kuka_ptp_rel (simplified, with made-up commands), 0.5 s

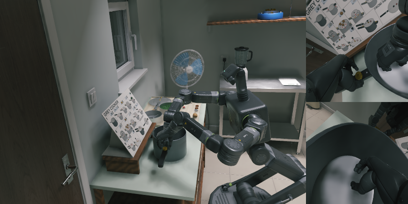R joints 107 10 -97 79 91 -57 10, 547 86 21, -7 -12 -99, 50 86 -14, 32, tips 15 23 124, 24 70 125, 7 70 125, -10 41 66, -21 39 60. L joints 109 51 -80 104 73 -76 43, 574 208 136, 0 0 -100, -98 19 0, 20, tips 16 -22 125, 15 -70 125, 7 -44 71, -9 -40 63, -22 -40 57. Torso joints 158. Base. Camera 604 1409 911, 1 -93 -38, -100 2 -7

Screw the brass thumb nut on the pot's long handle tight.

R: PTP_REL {A1 0.30, A2 -0.04, A3 0.08, A4 0.15, A5 0.01, A6 -0.17, A7 0.19}
R: GRIP(37.4)
L: PTP_REL {A1 5.90, A2 -12.56, A3 -7.89, A4 -4.78, A5 -5.88, A6 -25.55, A7 46.98}
L: GRIP(9.8)
L: SET_thumb({thumb_x -0.5, thumb_y -7.1, thumb_z -1.0})
L: SET_index({index_x 0.4, index_y 4.8, index_z -0.9})
L: SET_middle({middle_x 0.8, middle_y 1.3, middle_z 2.1})
L: SET_ring({ring_x -1.0, ring_y 0.0, ring_z 2.7})
L: SET_little({little_x 0.9, little_y 1.0, little_z 2.6})
SET_torso({t1 -1.4})
